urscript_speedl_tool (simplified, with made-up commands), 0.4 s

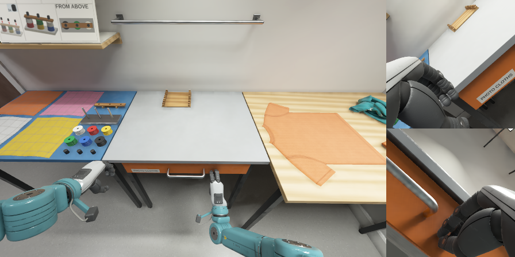R 90 623 337, 0 28 96, 0 -96 28, 0, tips 14 40 123, 22 49 124, 4 49 125. L -284 476 231, 0 98 21, -1 21 -98, 30, tips 15 -25 124, 21 -69 125, 4 -70 125. Base. Head 0 45. Camera 1293, 0 71 71, 100 0 0

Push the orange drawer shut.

right: speedl(in_tool([0.000, 0.005, 0.019, 0.00, 0.00, 0.00]), a=5)
right: rq_move(255)
right: set_thumb([0.000, 0.000, 0.000])
right: set_index([0.000, 0.000, 0.000])
right: set_middle([0.000, 0.000, 0.000])
left: speedl(in_tool([0.000, 0.000, 0.000, 0.00, 0.00, 0.00]), a=5)
left: rq_move(176)
left: set_thumb([0.000, 0.000, 0.000])
left: set_index([0.000, 0.000, 0.000])
left: set_middle([0.000, 0.000, 0.000])
set_base([0.000, 0.000, 0.000])
set_head([0.00, 0.00])
